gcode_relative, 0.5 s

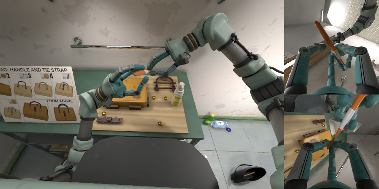R 485 -15 302, -17 79 -59, 63 55 55, 6, tips 0 -16 147, 7 5 144, -6 6 144. L 411 21 351, 15 -83 54, -64 -50 -58, 35, tips 0 27 147, 21 -13 146, -21 -13 146. Base. Head 3 51. Camera 101 3 622, 62 3 -78, 4 -100 0

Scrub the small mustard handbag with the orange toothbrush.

T1 G91 G1 X0.4 Y-0.8 Z-1.4 A-0.5 B-0.5 C0.5 S0.0
T1 M100 (index) 1.3 -0.4 1.1
T1 M100 (middle) -1.4 -0.3 0.5
T2 G91 G1 X-2.2 Y8.4 Z-5.3 A0.0 B0.0 C0.0 S36.9
